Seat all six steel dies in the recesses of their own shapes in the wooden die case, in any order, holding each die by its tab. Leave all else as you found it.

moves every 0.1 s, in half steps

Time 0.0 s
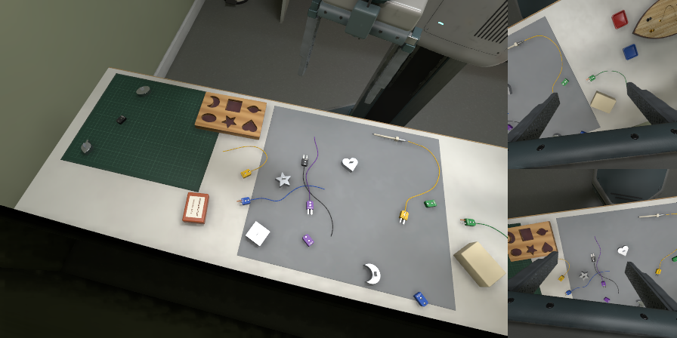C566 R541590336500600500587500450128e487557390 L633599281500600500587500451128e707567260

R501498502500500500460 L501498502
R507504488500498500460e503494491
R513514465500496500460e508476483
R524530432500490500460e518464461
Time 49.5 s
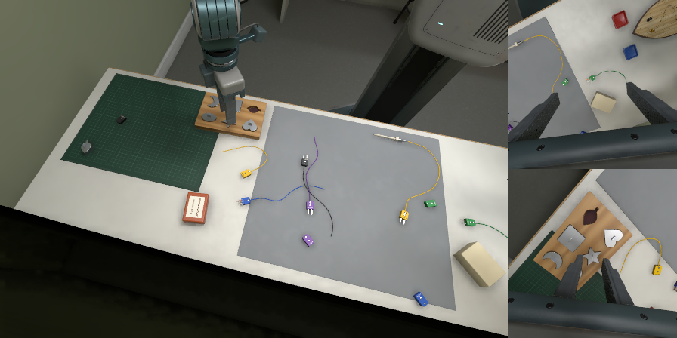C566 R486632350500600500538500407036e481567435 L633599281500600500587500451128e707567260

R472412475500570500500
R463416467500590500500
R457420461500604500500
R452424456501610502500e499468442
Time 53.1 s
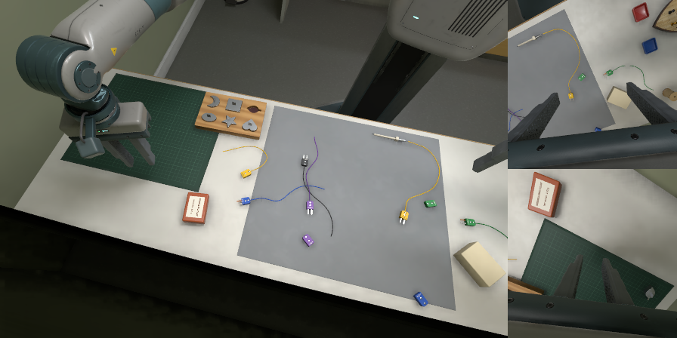C566 R435628315500600501400500491036e474565391 L616599288500600501587500450128e692567265

B508440501
R501496502 B509439501
B509441500
B508445500
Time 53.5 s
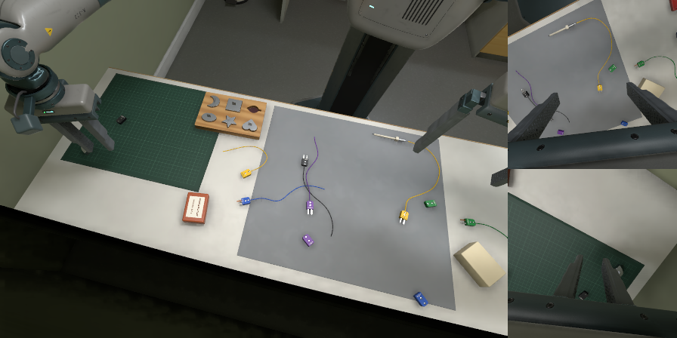C566 R410628324500600500400500491036e449565401 L591599298500600500587500451128e668567275

B507452500
B506461500
B504473500
B502486500
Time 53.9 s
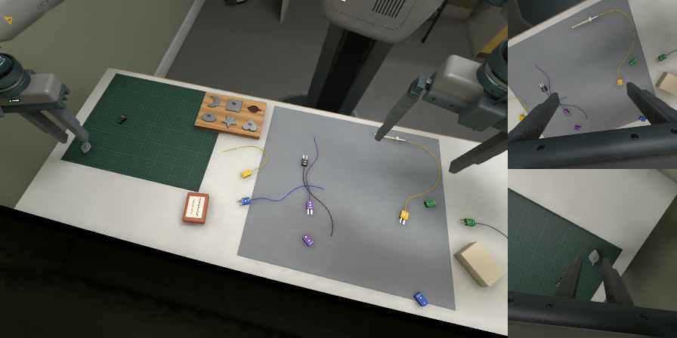C566 R395628330500600500400500491036e433565407 L577599304501600500587500451128e652567282

hold
hold
hold
hold
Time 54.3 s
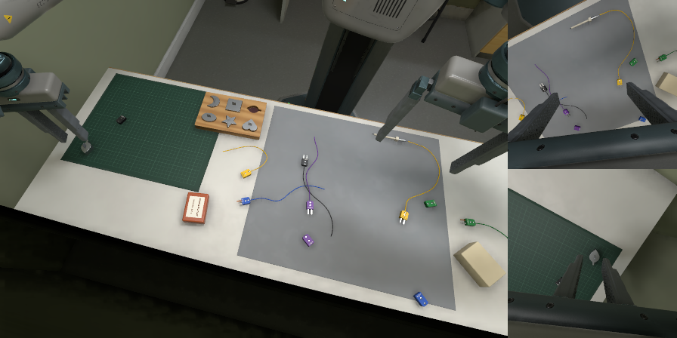C566 R396627330500600500400500491036e432565407 L578599303500600501587500451128e651567282

hold
hold
hold
R502498501
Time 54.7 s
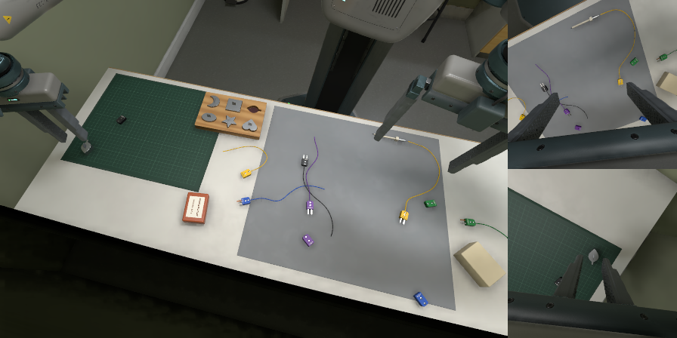C566 R396628330500600500400500491036e432565407 L577599304500600500587500451128e651567282

R499512504
R496528507
R496542507500502500500
R497548505
